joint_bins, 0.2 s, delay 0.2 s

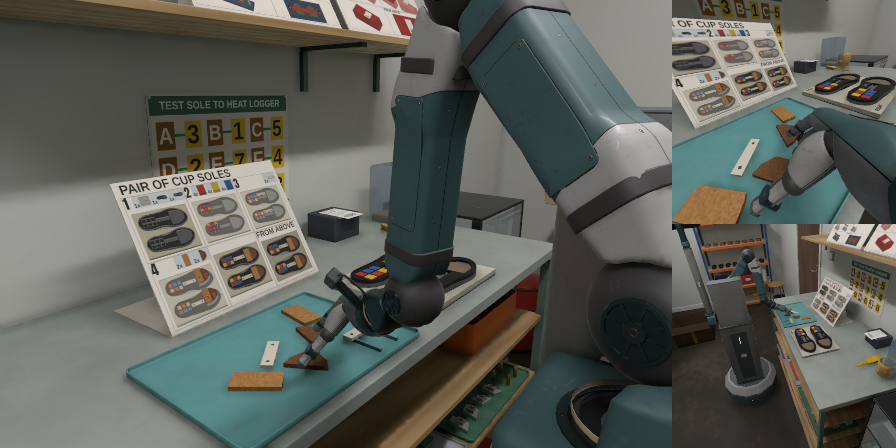R joints 108 33 142 -51 59, -50 -460 41, 34 -62 -71, -87 -48 0, 71, tips 15 -12 123, 15 104 124, 6 44 74. Torso joints 630. Base. Camera 486 18 422, -76 -61 -25, -62 78 0

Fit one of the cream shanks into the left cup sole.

124 121 126 144 102 129 128 142 127 128 116 129 128 128 128 128 128 128 128
